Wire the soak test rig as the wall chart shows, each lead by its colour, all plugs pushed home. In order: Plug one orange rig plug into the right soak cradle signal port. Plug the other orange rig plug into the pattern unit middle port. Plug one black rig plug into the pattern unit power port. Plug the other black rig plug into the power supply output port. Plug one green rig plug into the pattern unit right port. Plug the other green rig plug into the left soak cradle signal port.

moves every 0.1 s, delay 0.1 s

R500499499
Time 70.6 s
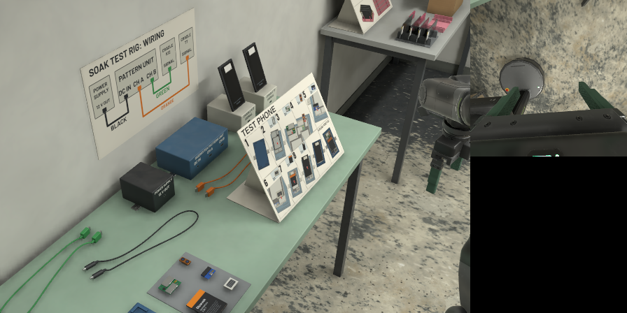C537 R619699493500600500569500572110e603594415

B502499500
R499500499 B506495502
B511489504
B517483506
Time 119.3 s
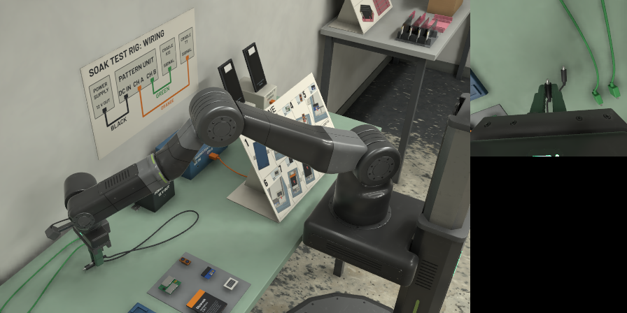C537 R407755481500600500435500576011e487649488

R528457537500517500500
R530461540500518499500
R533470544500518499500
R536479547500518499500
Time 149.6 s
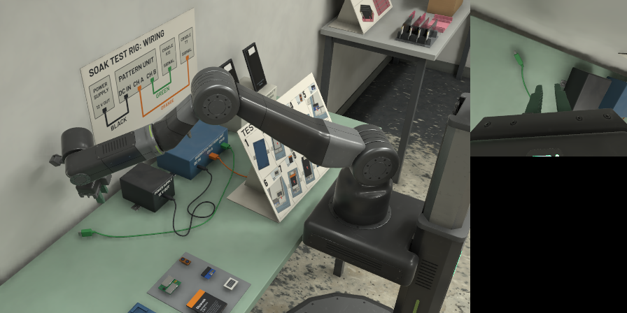C537 R401742522504594534509466594022e485647502

R468532471512483501500
R480531483510486501500
R492526495507490501500
R498515501503494501500
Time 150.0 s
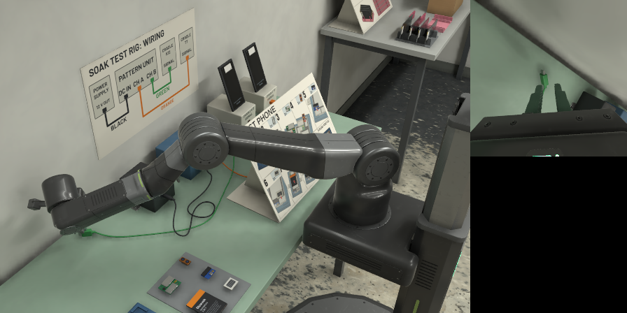C537 R389755511494587548489451587022e478669490

R501505501501498501500
hold
hold
hold
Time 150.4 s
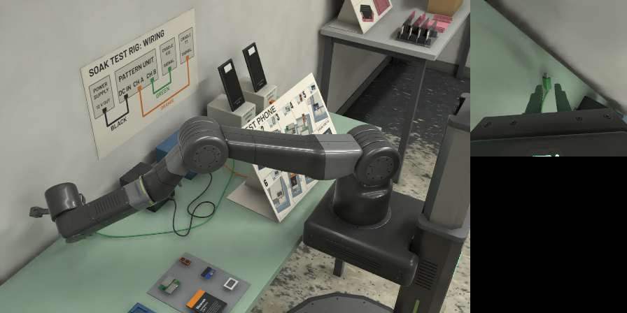C537 R389758511492587550487450585022e478671489

hold
R501498502
R502498502
hold
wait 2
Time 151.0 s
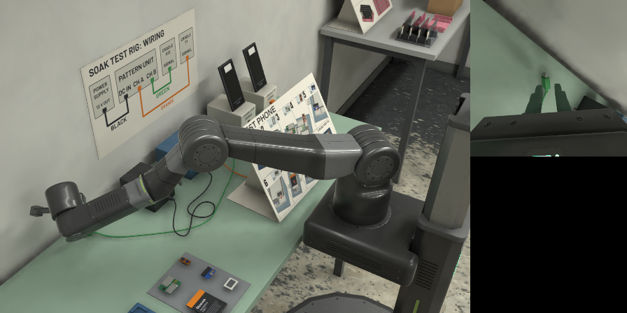C537 R389758512492587550487450585022e478670490

R502510502
R503520503
R503521502
R501513501
R501506504
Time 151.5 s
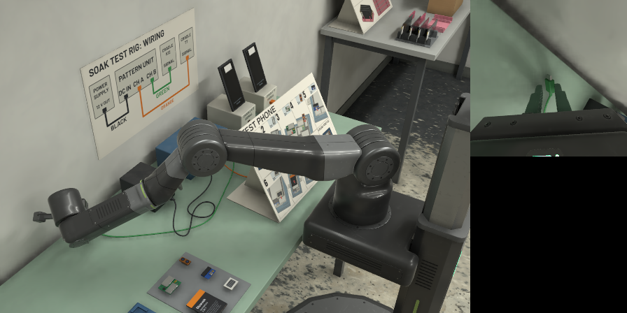C537 R390764512492587550487450585022e477674490

R500504508
R500505511
R500506511499500500497
R500506506
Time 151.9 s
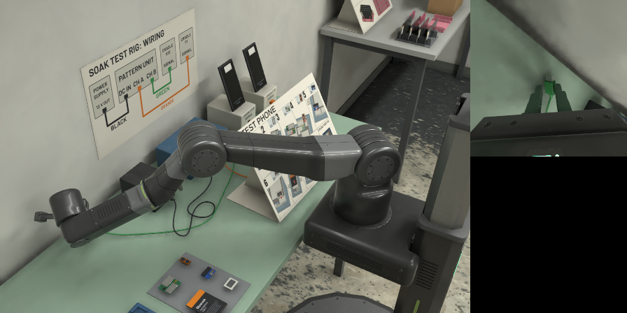C537 R389765515492586550487449585022e476675491

hold
hold
R501503502500500500497
hold
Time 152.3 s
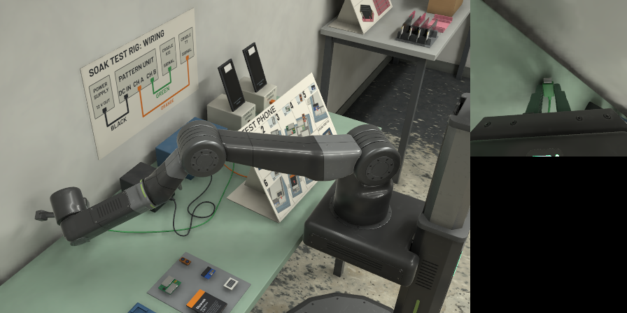C537 R389766516492587549487450586020e476675492

R501502501499500500500
R502502499493500499500
R502502495487500498500
R503502491483500498500
R503503487482500498500
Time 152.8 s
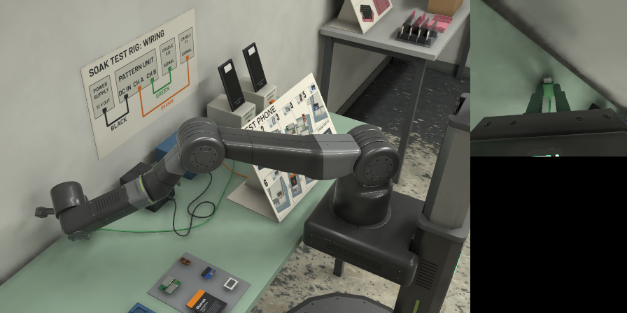C537 R389766516494591541486459590020e476674494

R504503486482500498500
R504504486482500498500
R503505485482500497500
R503505485483500497500
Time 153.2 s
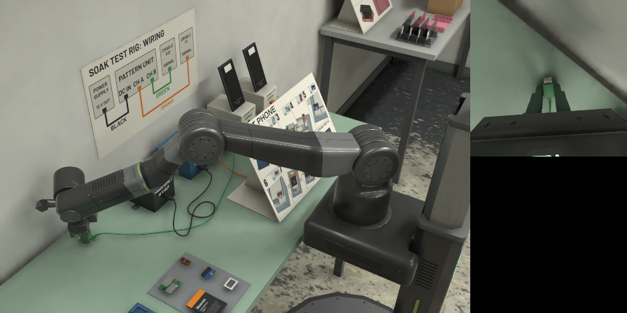C537 R390767510497599517485483597020e476671498

R503505490488500498500
hold
hold
R502492499500500500490
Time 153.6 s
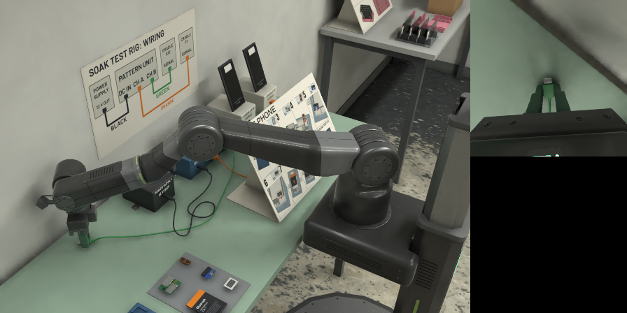C537 R390768507500600500485499599019e475672501

R503479500500500500490
R509464502500501501490
R520458504499502500500
R535458504499503500500
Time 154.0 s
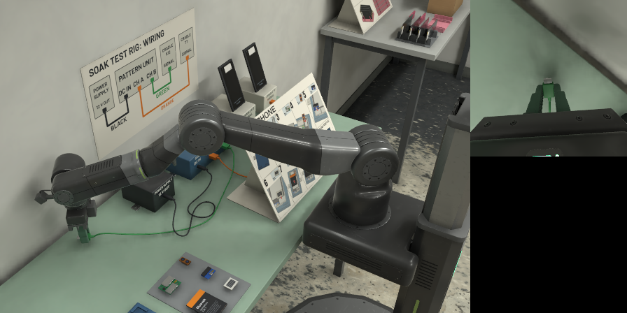C537 R392761506500600500485499599019e477664501

R546461504500505500500
R552463504501506500500
R553464505500506499500
R554465509500506499500
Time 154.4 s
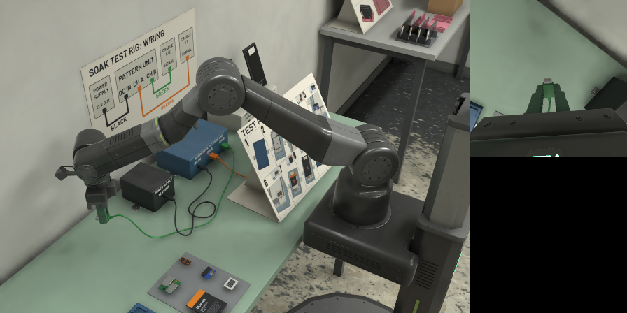C537 R409744508499600500491500600018e490638503

R553465514500506499500
R550467523500506499500
R547470531500506499500
R542474539500506499500
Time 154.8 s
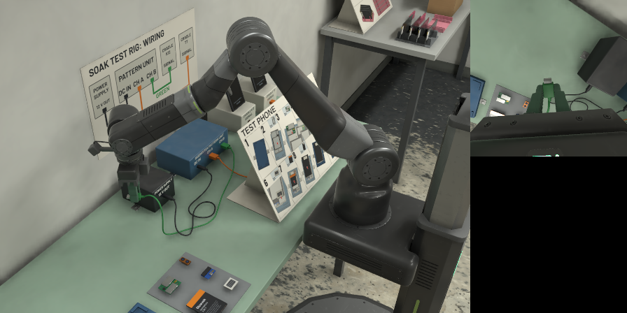C537 R431730515499600500500500600018e507618507

R539477545500505499500
R536483550500505500500
R535487553501505500500
R535491554501505499500
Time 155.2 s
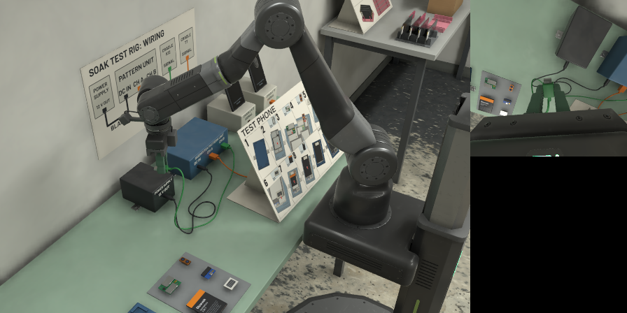C537 R447721533499600499508501600018e520607516

R535494553501505499500
R534497554500506500500
R535499554500507500500
R535501554501506500500
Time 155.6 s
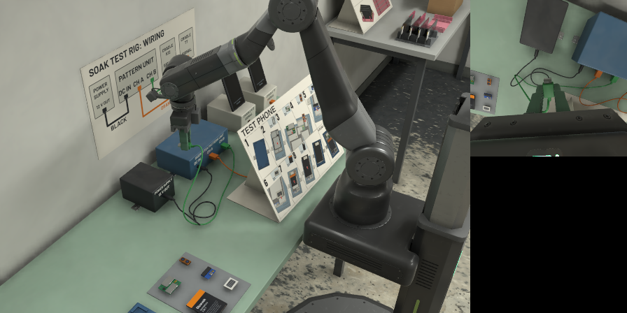C537 R461718556500600499516501599018e528603526

R535503553501506500500
R534504553501506500500
R534505553501506499500
R535505553501505499500
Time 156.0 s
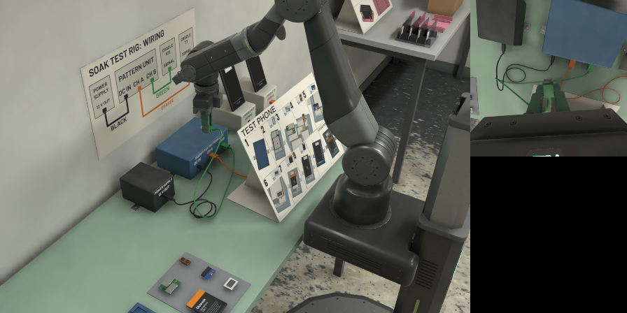C537 R475720579499600499525501597019e533602536

R535505553500505500500
R534504553500506500500
R534505553501506500500
R534505552501505500500
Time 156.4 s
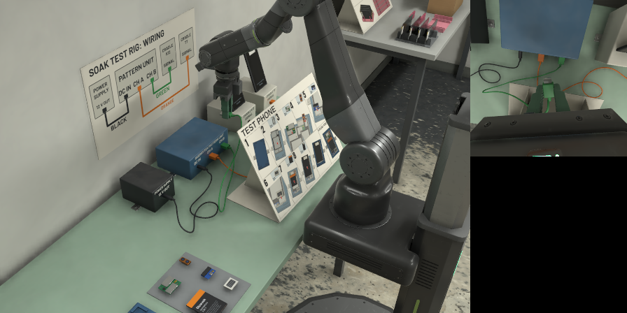C537 R489722602500600499533501594019e535604548

R535506552501506500500
R534508552501507499500
R533512551501507499500
R532519548500506500500
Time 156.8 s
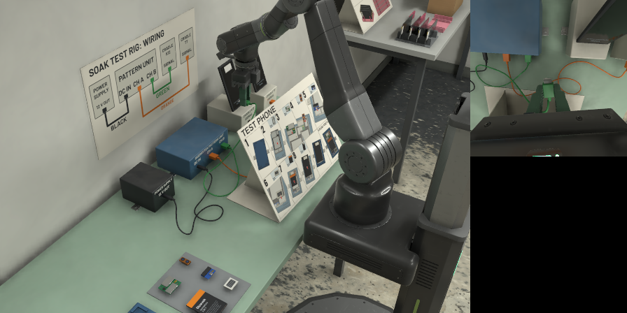C537 R503725625500600500541500591019e538608561

R530527543500506500500
R522541529501506500500
R511551513501505500500
R502550503501504500500
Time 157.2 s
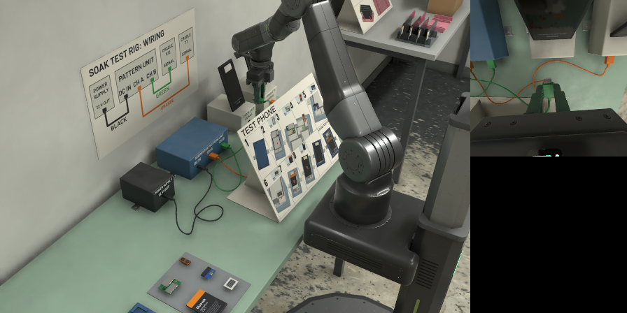C537 R515737643500600499549501587019e539618577

R498543501
R496534501501501500500
R495526501
R496514501
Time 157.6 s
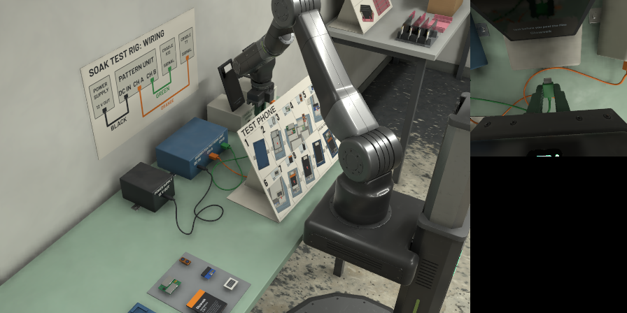C537 R515756645500600500553500585019e534629586

hold
hold
hold
hold
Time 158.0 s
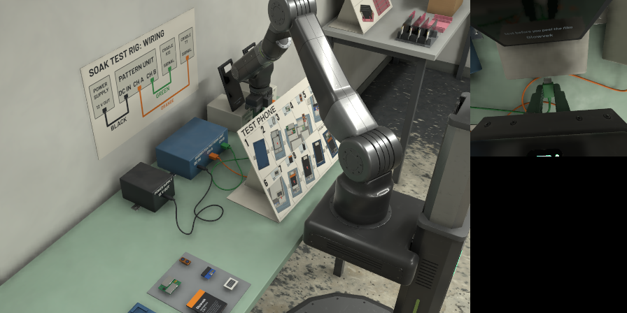C537 R514760645500600500553500585019e532631587

hold
R499499498
R499499497
R499499497
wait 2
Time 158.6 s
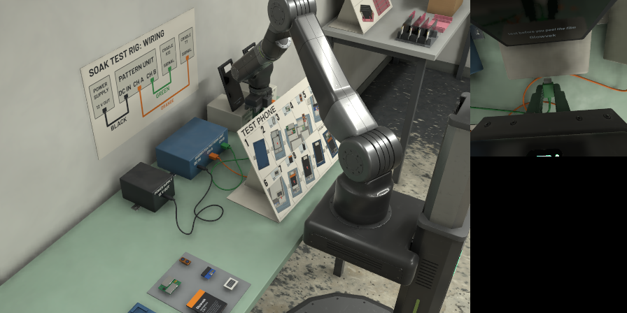C537 R513760645500600500553500585019e532631587

R497501503
R494502506
R493502506
R495500503
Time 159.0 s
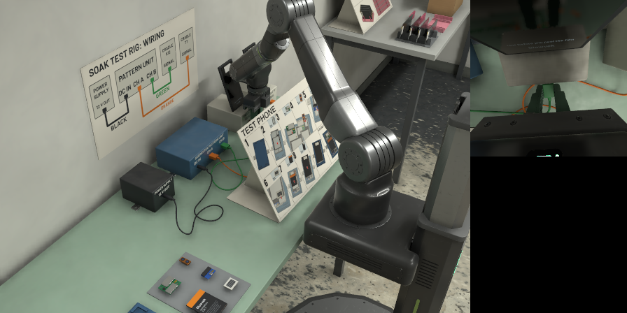C537 R512761647500600500553500585019e531633588

R496499502
R496499502
R494499503
R493499503
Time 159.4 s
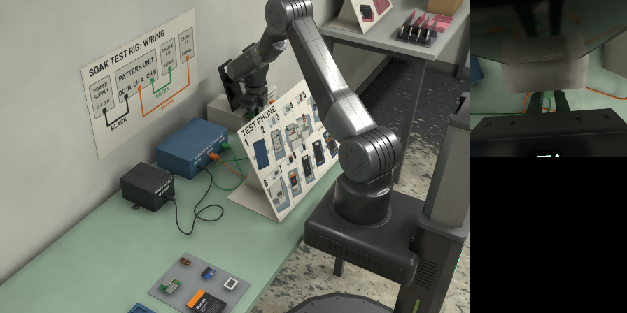C537 R510761648500600500553500585019e530634588

R492499504
R491499505
hold
hold
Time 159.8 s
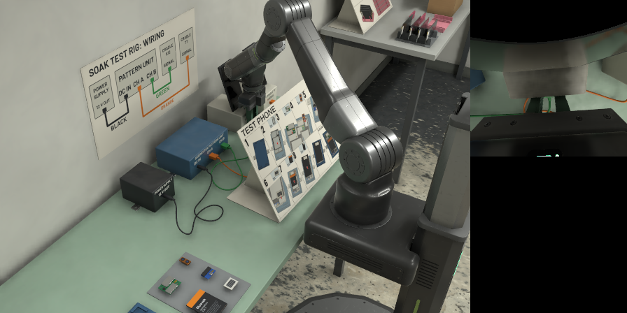C537 R508761649501600499553500585019e529636589

R498499501
R501499499
R501499498
R501499498
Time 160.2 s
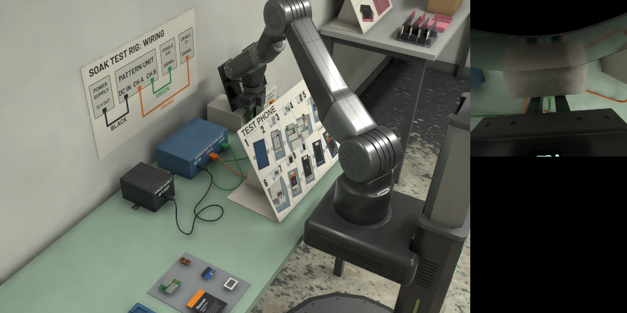C537 R508761649500600500553500585019e529635588

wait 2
R498499500
R497499501
R498499500
R500499500500500501511
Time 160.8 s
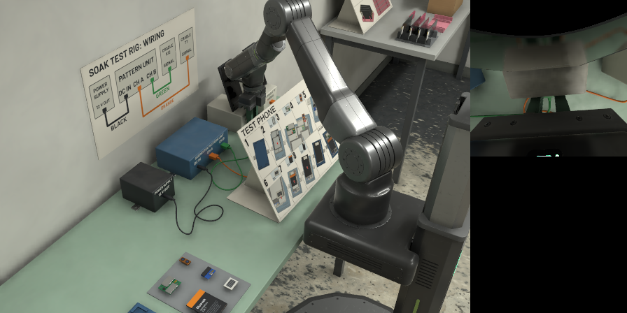C537 R508761649500600500553500585019e529635589

R500499499
hold
R500499499501500500500
R501498499501500500510
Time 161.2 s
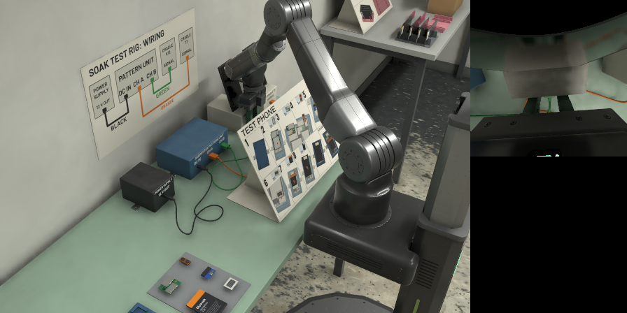C537 R508761649500600499553501585030e530635589

R501489498
R503479498
R505467496
R507460495
